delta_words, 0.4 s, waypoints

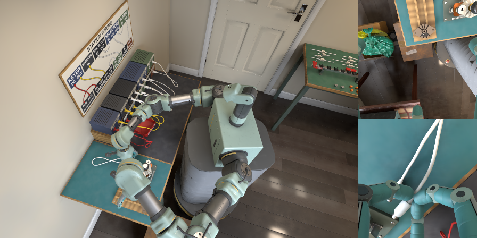R -232 1157 492, 0 100 1, 19 -1 98, 2, tips 0 -14 132, 2 2 132, -8 5 131. L -117 880 225, 0 100 0, -5 0 100, 142, tips 0 82 147, 71 -41 147, -71 -41 147. Base. Camera 1190, 4 83 56, 100 -5 0

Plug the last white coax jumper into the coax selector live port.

R right 1 up 6 away 2 close 2t500507496i491494492m508496494 L right 0 tipaway 0 B500500500
